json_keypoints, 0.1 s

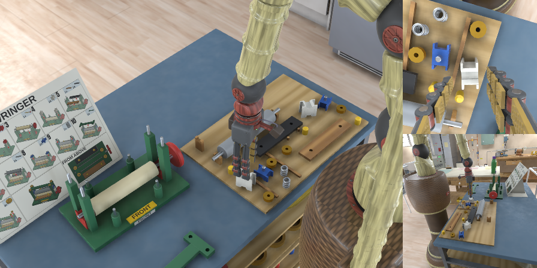R 422 19 959, 0 0 -100, -31 95 0, 51. Base. Camera -245 782 2110, 52 -47 -71, -70 -71 -4
{"arm": {"points": [422.1, 19.9, 1078.7, 432.7, -14.1, 958.7, 411.2, 53.1, 958.6]}, "base": [0.0, 0.0, 0.000]}

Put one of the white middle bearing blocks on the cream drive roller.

{"arm": {"points": [423.4, 19.7, 1058.1, 432.9, -10.8, 938.2, 413.5, 49.7, 938.1]}, "base": [-0.1, -0.1, 0.000]}
